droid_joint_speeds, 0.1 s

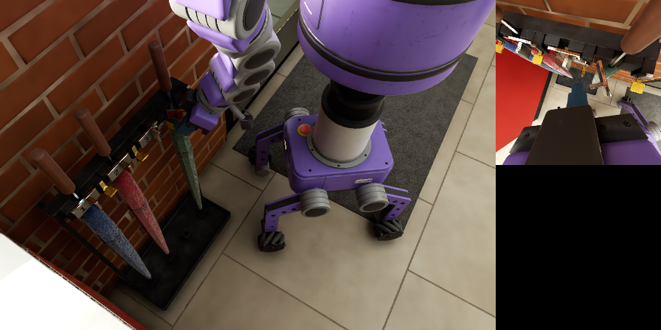R joints -19 29 -18 31 38 -18 38, 434 121 683, 55 -10 -83, -20 -98 -1, 0. Torso joints 171. Base. Camera 335 637 1370, -4 -51 -86, -100 10 -1

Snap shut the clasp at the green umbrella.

[0.25, 0.01, 0.01, 0.04, -0.21, -0.09, -0.02, 1.00, 0.000, 0.000, 0.000, 0.00]
